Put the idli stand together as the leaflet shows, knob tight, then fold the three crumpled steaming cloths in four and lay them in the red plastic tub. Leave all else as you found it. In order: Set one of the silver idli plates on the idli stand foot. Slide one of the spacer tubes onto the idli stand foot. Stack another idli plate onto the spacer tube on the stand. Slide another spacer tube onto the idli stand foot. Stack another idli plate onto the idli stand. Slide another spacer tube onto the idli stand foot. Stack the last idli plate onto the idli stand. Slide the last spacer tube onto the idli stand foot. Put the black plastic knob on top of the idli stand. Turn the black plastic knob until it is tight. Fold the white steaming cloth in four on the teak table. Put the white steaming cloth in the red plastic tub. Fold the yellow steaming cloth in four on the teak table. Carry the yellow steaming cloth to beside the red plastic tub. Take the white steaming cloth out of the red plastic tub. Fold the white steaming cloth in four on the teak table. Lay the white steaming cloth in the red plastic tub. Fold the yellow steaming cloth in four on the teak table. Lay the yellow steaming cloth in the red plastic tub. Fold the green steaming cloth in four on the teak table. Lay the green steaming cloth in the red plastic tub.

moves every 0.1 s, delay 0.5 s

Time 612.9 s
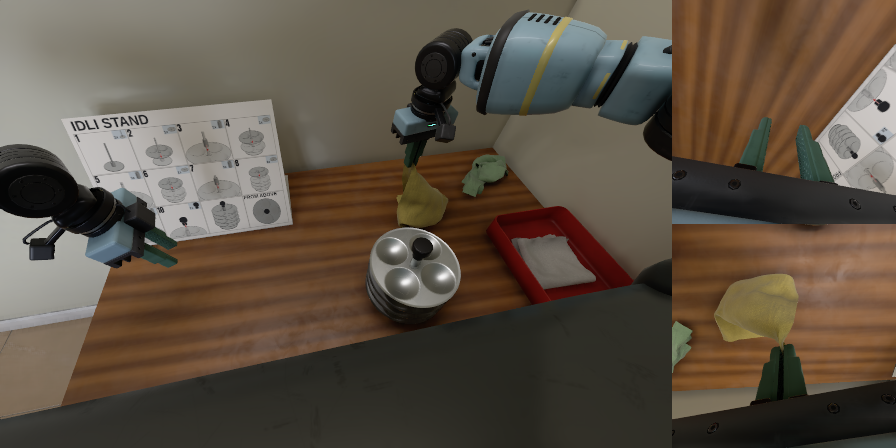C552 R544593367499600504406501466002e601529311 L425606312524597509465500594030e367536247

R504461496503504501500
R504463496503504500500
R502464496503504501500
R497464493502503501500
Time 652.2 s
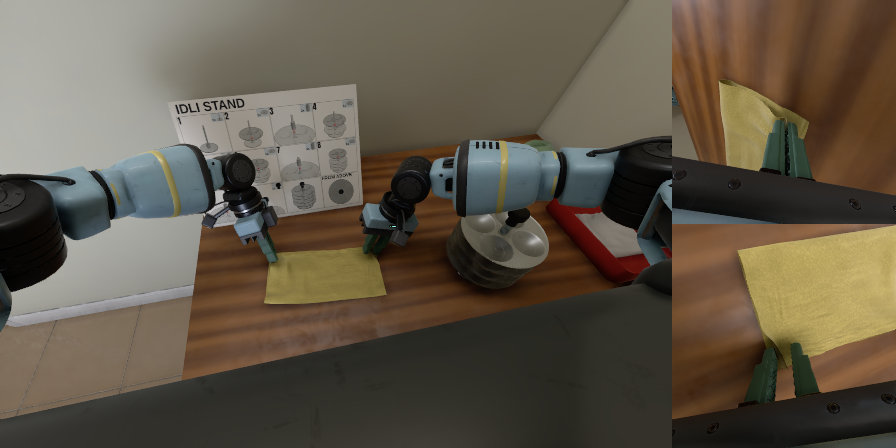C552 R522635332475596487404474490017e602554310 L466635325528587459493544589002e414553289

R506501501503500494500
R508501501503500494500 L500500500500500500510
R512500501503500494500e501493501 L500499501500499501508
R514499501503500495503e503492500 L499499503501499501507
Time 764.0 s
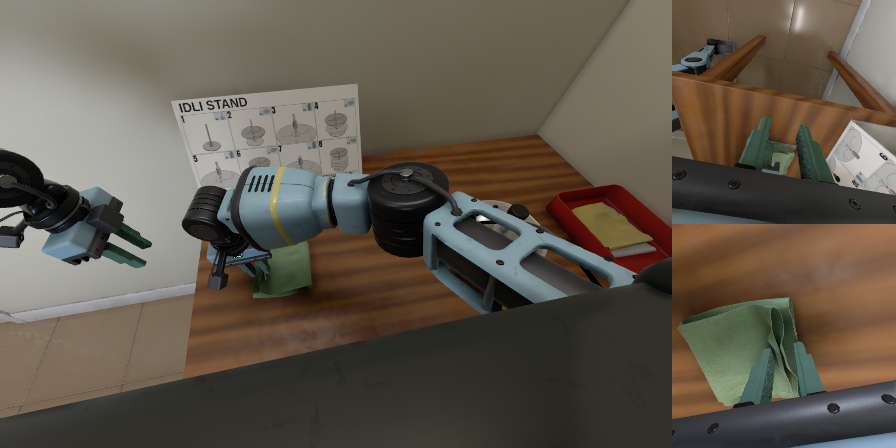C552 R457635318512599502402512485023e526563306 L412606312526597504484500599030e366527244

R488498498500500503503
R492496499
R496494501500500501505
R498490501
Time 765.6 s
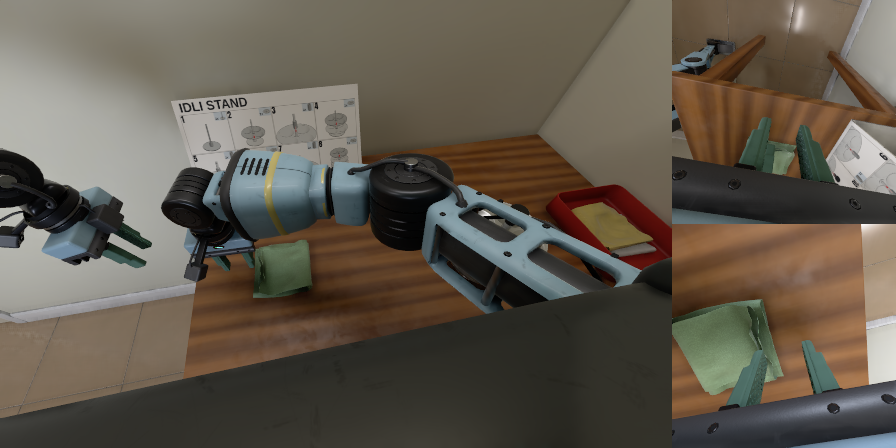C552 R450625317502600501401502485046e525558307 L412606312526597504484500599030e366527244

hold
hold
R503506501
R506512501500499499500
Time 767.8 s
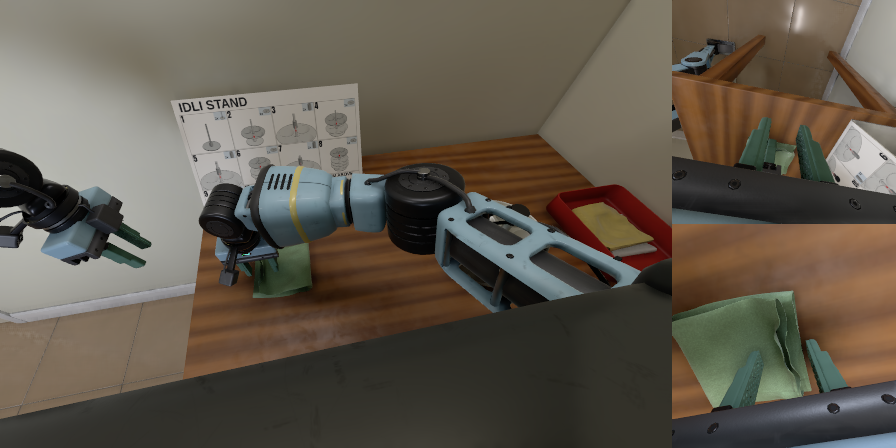C552 R459637319505600501401505484050e531565308 L412606312526597504484500599030e366527244

hold
R501505500500500499494
R503504500
R505504500500500498490
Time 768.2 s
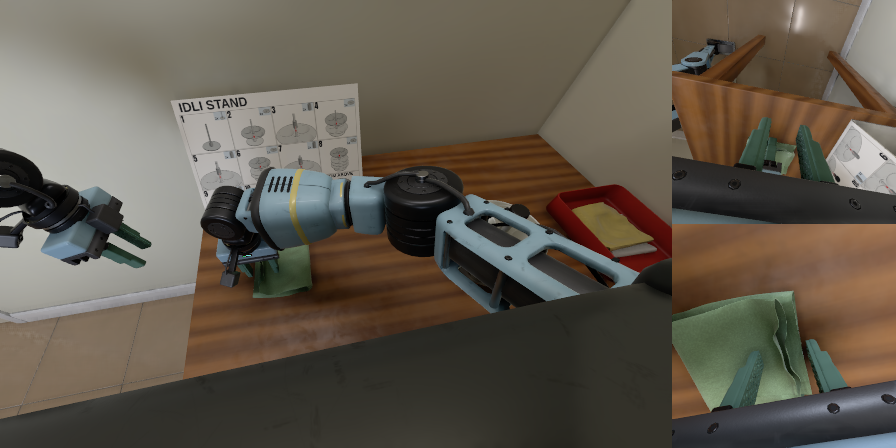C552 R458638319505600501401505484050e530566308 L412606312526597504484500599030e366527244

R506504501
R506504501500500498490
R506504501500500498490
R505504501500500498493
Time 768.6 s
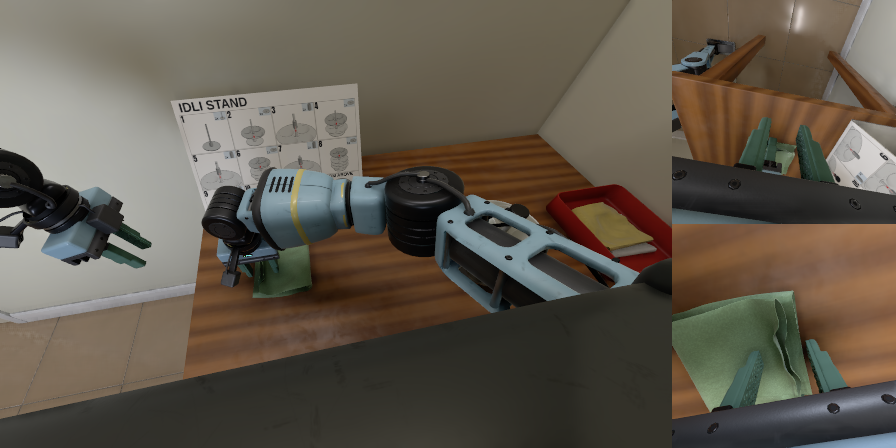C552 R458638319504600501401504484045e531566308 L412606312526597504484500599030e366527244

R506504501
R505504501500500499494
R506504501
R505504501500500499492
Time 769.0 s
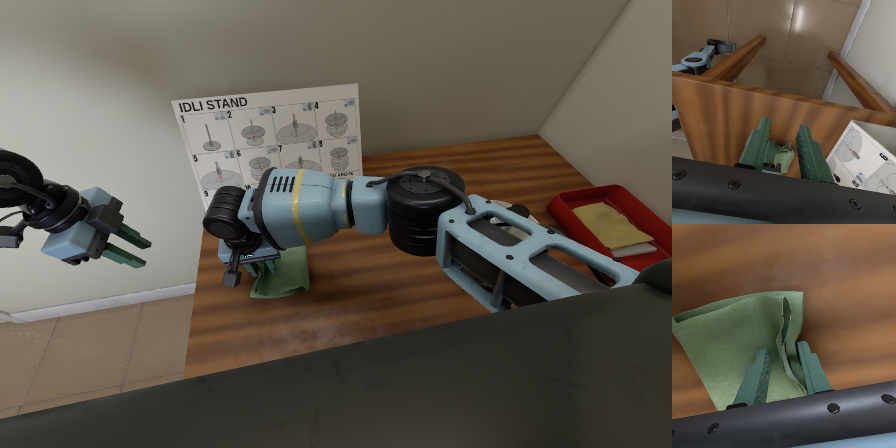C552 R460638320506600501401506484029e531566308 L412606312526597504484500599030e366527244

R505504501
R506504501500500498494
R507504501500500498494
R506504501
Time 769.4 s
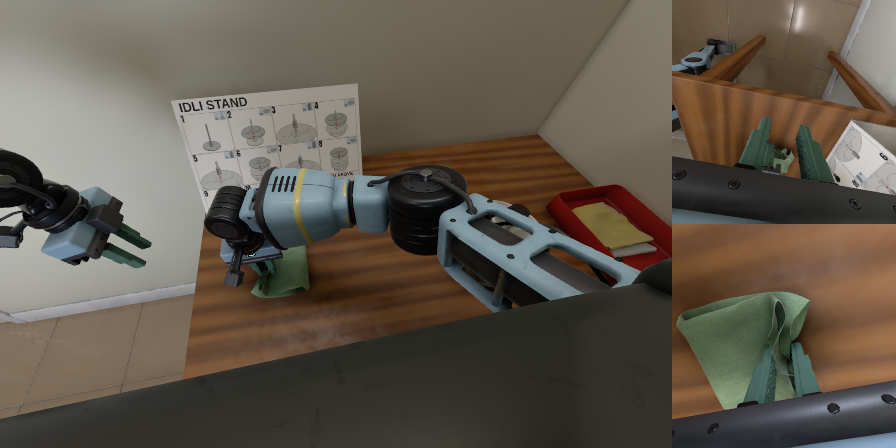C552 R461638320507600501402507483018e532566308 L412606312526597504484500599030e366527244

hold
R503504501
hold
hold
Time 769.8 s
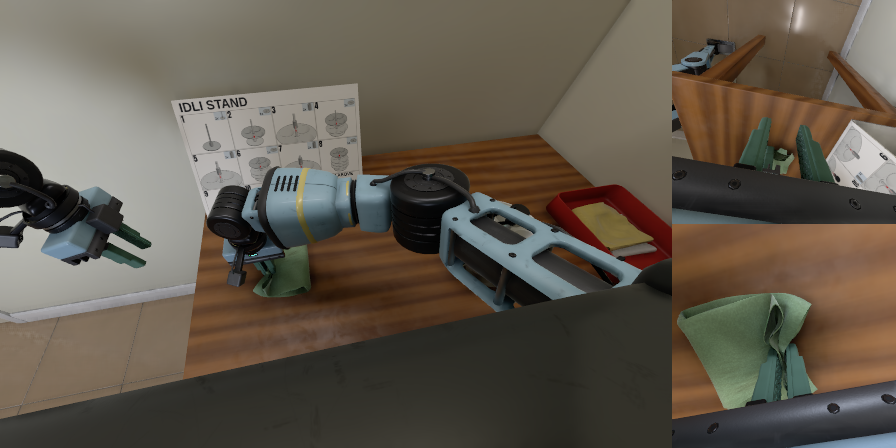C552 R462638320508600501402508483008e533565309 L412606312526597504484500599030e366527244

R502498501500500500500
R503495501
R503490501
R503485500500500501500
R503482500500501502500
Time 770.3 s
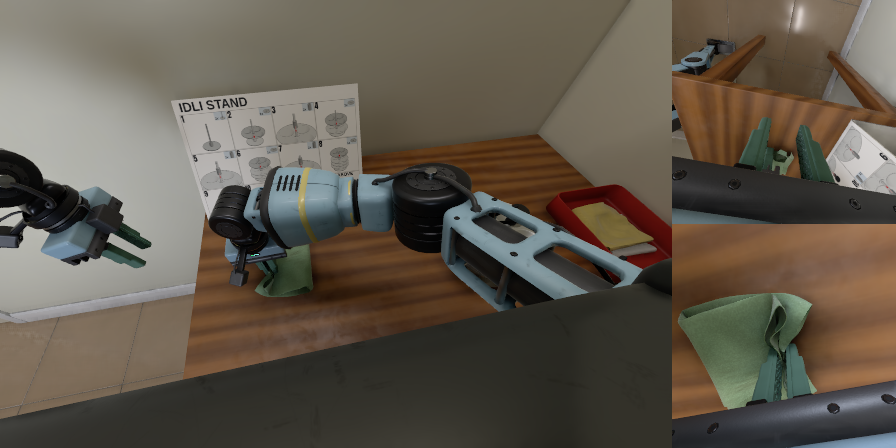C552 R463638320509600501402509483007e533565309 L412606312526597504484500599030e366527244

R503482500500501502500
R503483500500500502500
R502484500
R502487500500500501500
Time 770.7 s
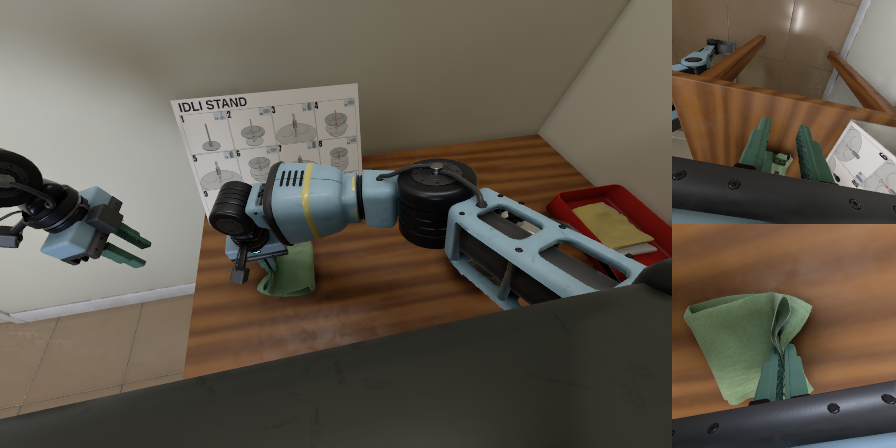C552 R465634320508600501402508483004e536564311 L412606312526597504484500599030e366527244

R501492500
hold
hold
R500500500
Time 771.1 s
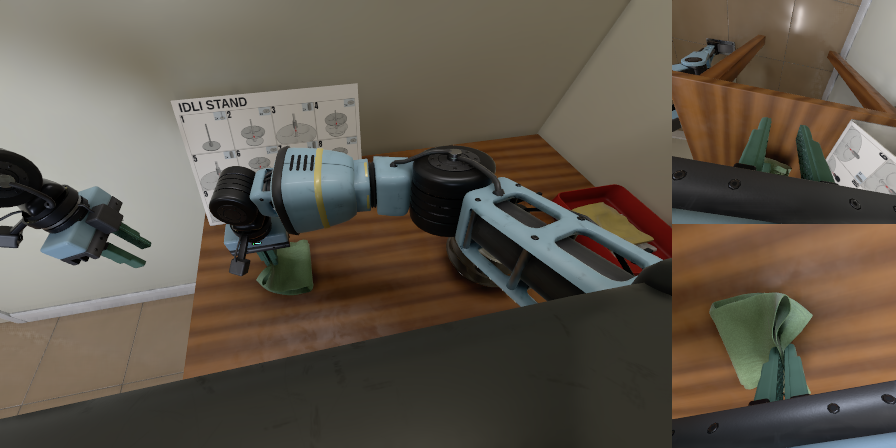C552 R466626320505600501401505484004e540560313 L412606312526597504484500599030e366527244

hold
hold
hold
R505496501500500501500
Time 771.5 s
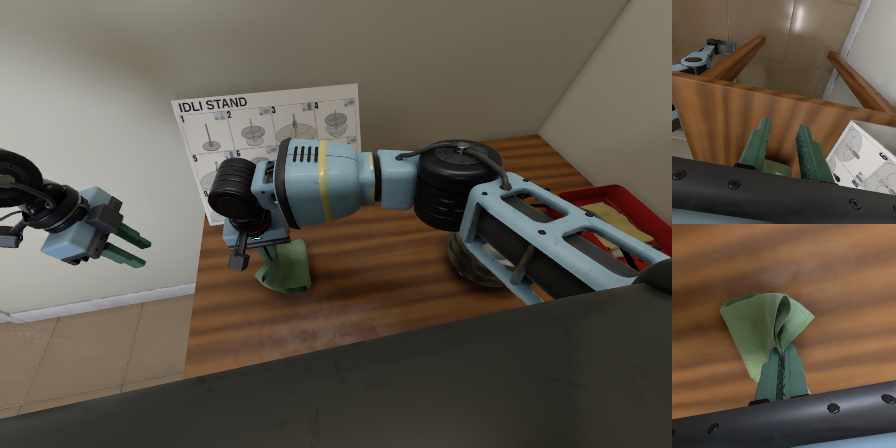C552 R466624320504600501401505484004e541559314 L412606312526597504484500599030e366527244

R510491502499500501500
R514487502499500502500e518491507
R516485501
R518482502499500502500
R518481502499500502500
R518480502
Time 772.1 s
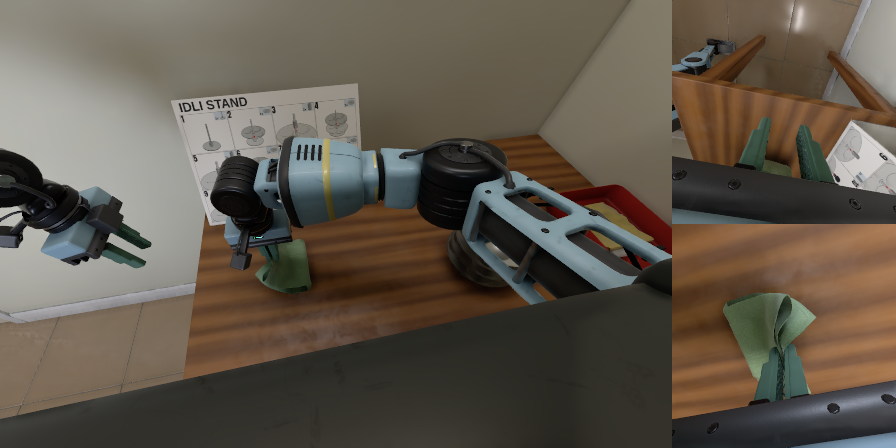C552 R468622321504600501401504484004e544559315 L412606312526597504484500599030e366527244

R518480503
R517479503500501500500
R516479502
R516479503500501500500
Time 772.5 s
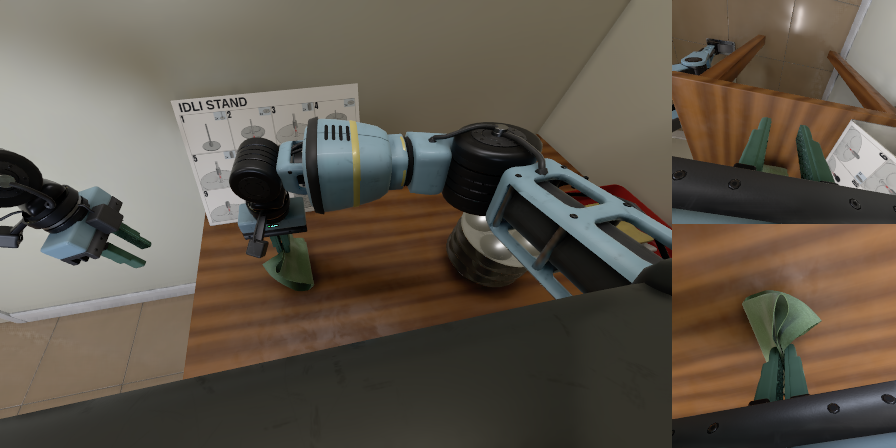C552 R476614322500600500401500484004e553555318 L412606312526597504484500599030e366527244

R516478504
R516478503501501500500e516485501
R515478503502502500500
R513480503502502500500
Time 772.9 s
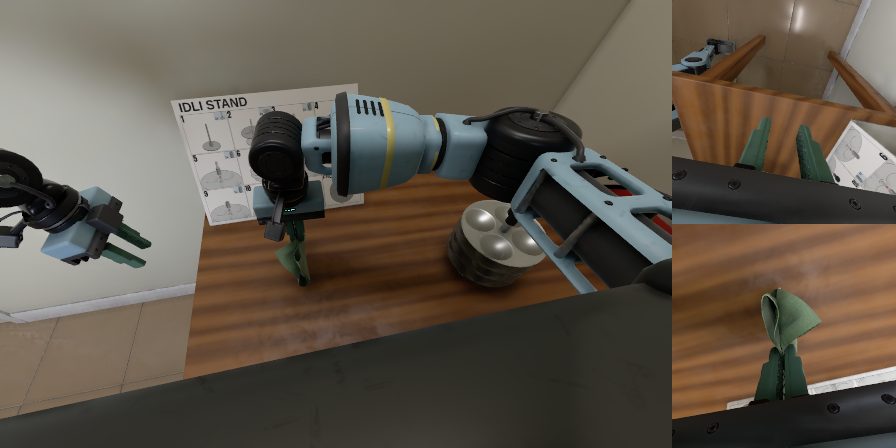C552 R483605323500600500401500485004e561550319 L412606312526597504484500599030e366527244

R511483502502502500500
R509486502
R506490501501501500500
R503494501
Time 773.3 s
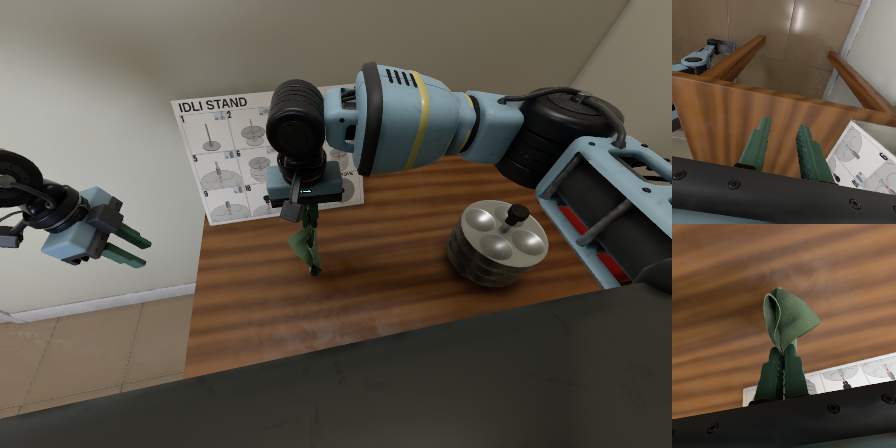C552 R490595325499600502401500487004e568545320 L412606312526597504484500599030e366527244

hold
hold
hold
hold
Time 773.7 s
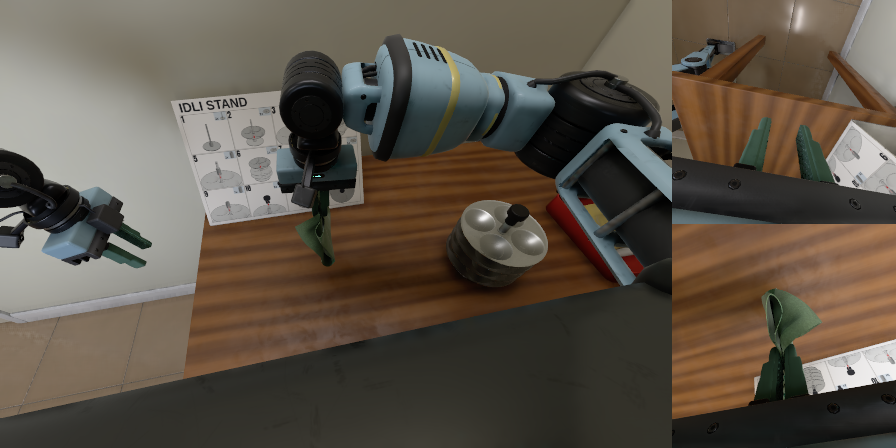C552 R494589326499600505401500489004e572542320 L412606312526597504484500599030e366527244

hold
hold
hold
hold
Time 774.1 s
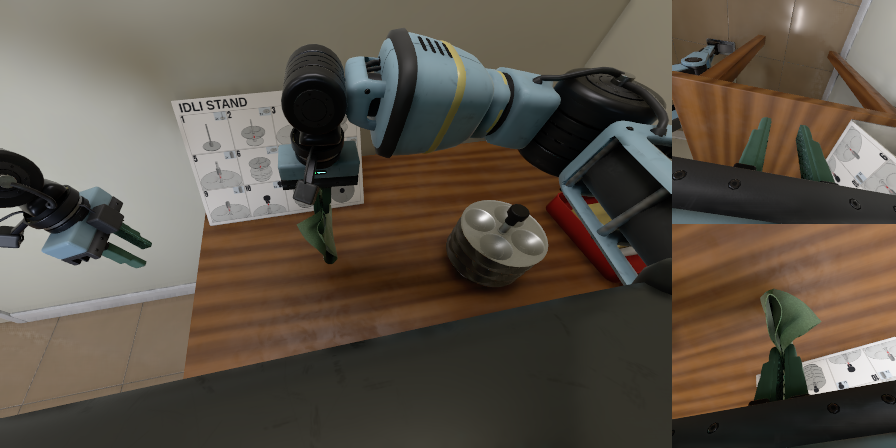C552 R495589326499600505401500489004e572541320 L412606312526597504484500599030e366527244

hold
hold
hold
hold
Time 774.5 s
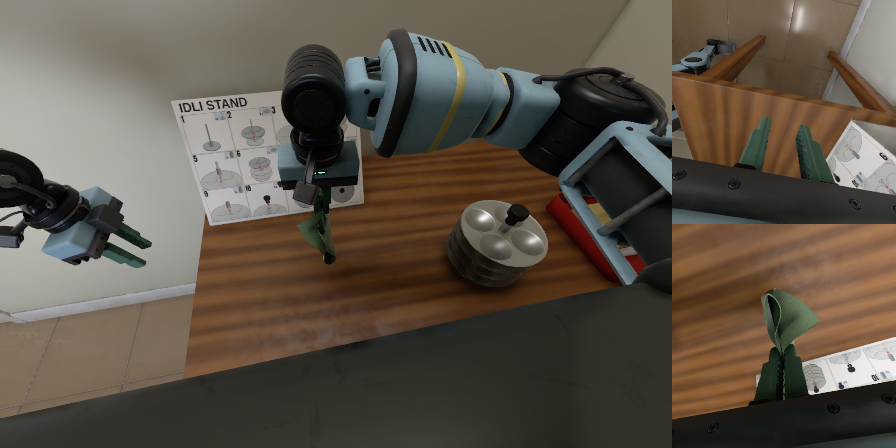C552 R495589326499600505401500489004e572541320 L412606312526597504484500599030e366527244

hold
hold
hold
R504493501
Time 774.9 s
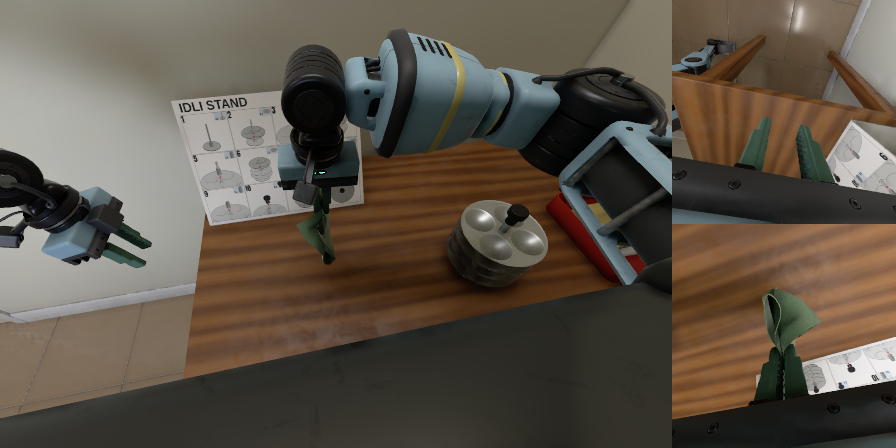C552 R495589326499600505401500489004e572541320 L412606312526597504484500599030e366527244

R507486501501501501500
R510480502502501501500
R513477503502501500500
R514474503502502500500
R514472503502502501500
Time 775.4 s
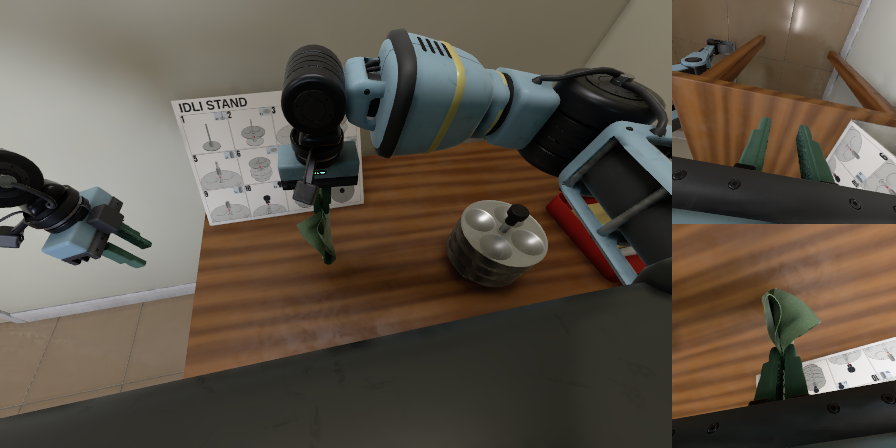C552 R495588326499600505401500489004e573541320 L412606312526597504484500599030e366527244

R514471504502502501500
R515472504502502500500e513482496
R514472504502502500500e513479495
R514472505502502501500e514475493
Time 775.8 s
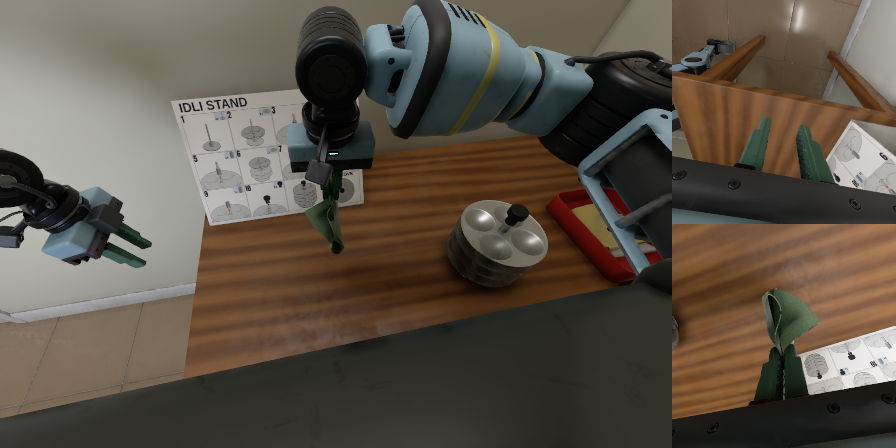C552 R500578327498600508400499491004e578536319 L412606312526597504484500599030e366527244

R512476504e512477493
R511479504501502500500e508485495
R509483504
R506488503501501500500
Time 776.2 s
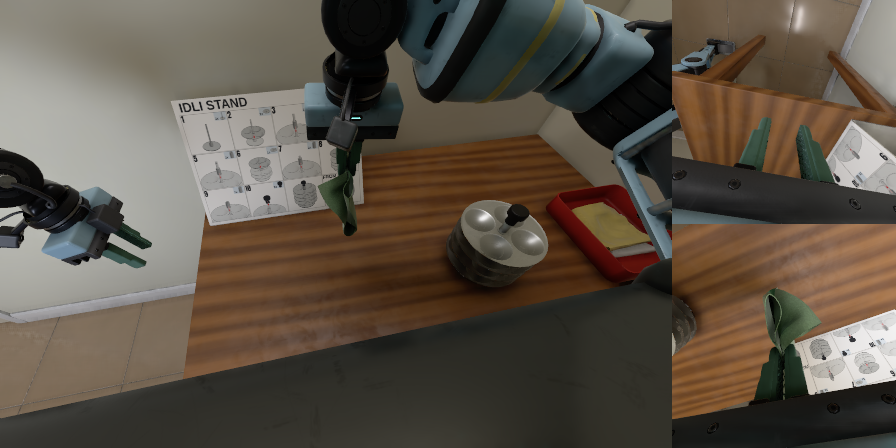C552 R507565329498599511400498494004e584528317 L412606312526597504484500599030e366527244

R503494501
R501498500
hold
hold
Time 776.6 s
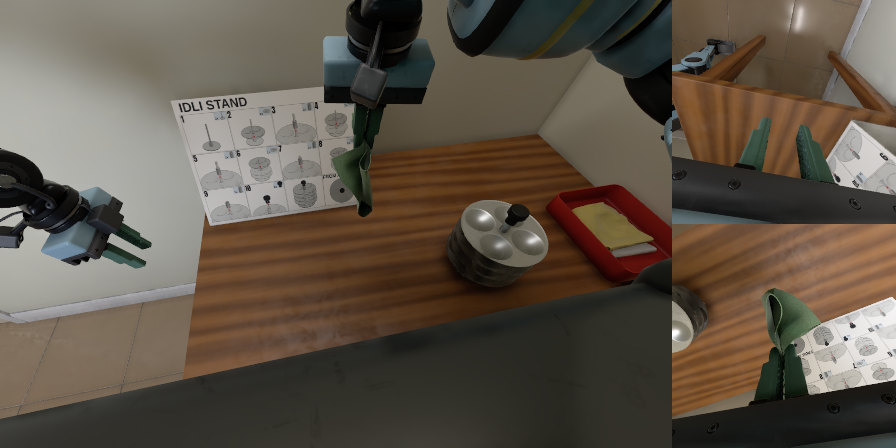C552 R512555331497599513400498497004e588521315 L412606312526597504484500599030e366527244

hold
B500499500
B501495500
B502490500
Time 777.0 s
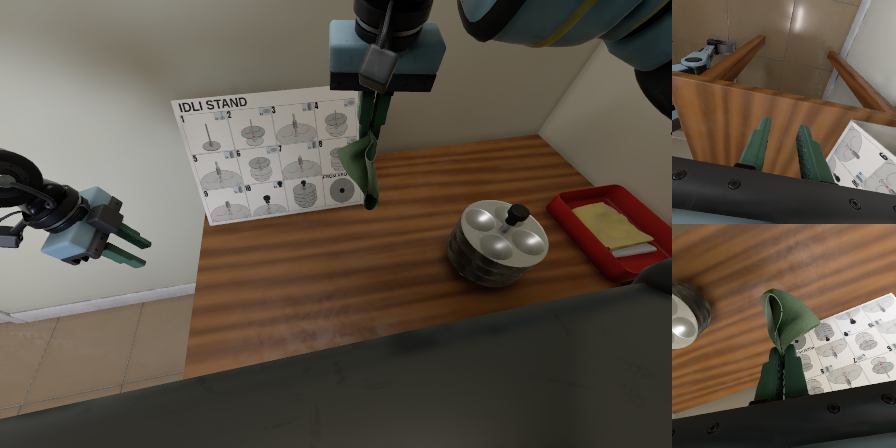C552 R512554331497599514400498497004e588520314 L412606312526597504484500599030e366527244

B503484500
B503479500
B504475500
B505472500
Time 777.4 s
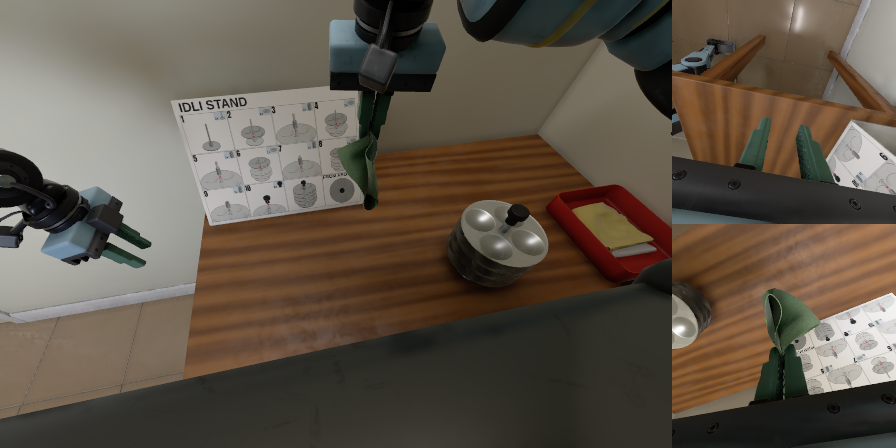C552 R513554331497599514400498497004e589520315 L412606312526597504484500599030e367527244

B505469500
B505466500
B506465500
B506464500
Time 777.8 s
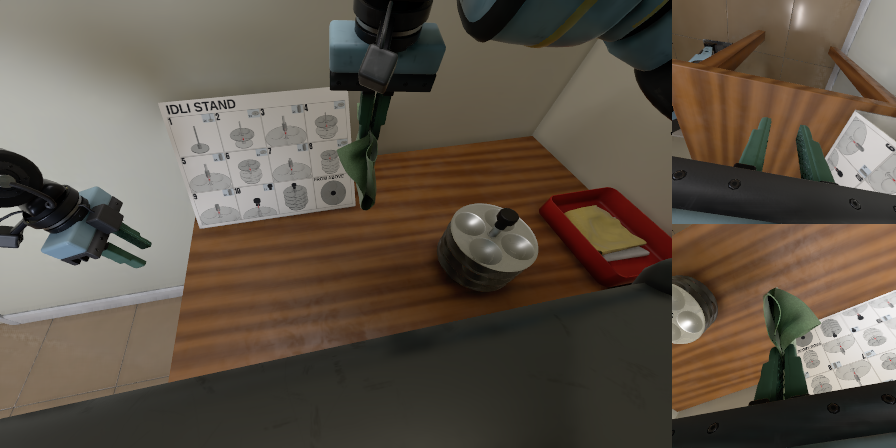C552 R512554331497599514400498497004e588520315 L412606312526597504484500599030e366527244

B506464500
B506466500
B505468500
B505470500
